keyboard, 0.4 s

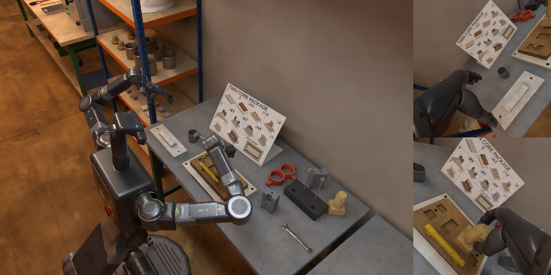R 76 1154 1061, 0 100 0, 62 0 78, 39, tips 15 19 124, 24 73 126, 6 74 125, -10 42 56, -22 41 51. L -254 1088 1401, 0 100 0, -96 0 -28, 96, tips 15 12 123, 21 -106 124, 4 -106 125, -13 -107 122, -28 -104 102. Base. Camera 2185, 0 69 72, 100 0 0

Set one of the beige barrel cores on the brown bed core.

R> d1 f8 s2 e1 x15
